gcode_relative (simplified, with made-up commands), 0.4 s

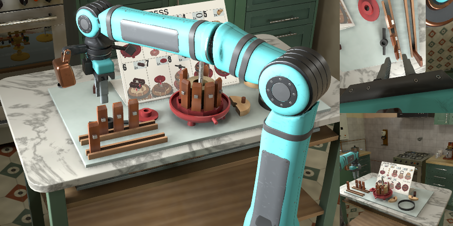R 554 155 151, 0 0 -100, -98 22 0, 32. Camera -651 797 914, 69 -50 -52, -58 -81 1

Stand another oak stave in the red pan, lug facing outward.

G91 G1 X-0.9 Y2.2 Z-1.0 A-0.2 B0.0 C0.5 S31.8
